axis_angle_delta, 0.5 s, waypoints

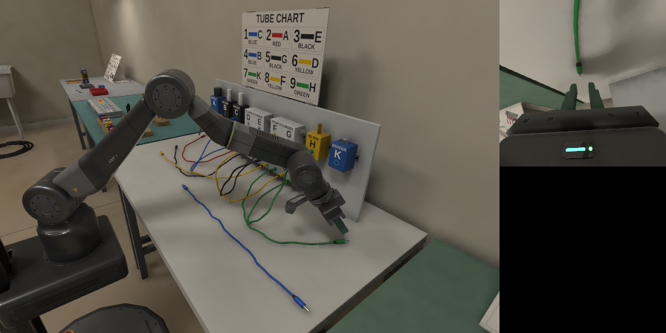R 689 -471 922, 51 -27 -82, 47 88 0, 22. Base. Camera 106 -821 1422, 53 72 -45, 81 -59 1

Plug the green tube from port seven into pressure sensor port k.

position: -0.3 -0.5 -4.7; rotation: 0.02 0.02 -1.00 0.3
base: 0.0 0.0 0.0
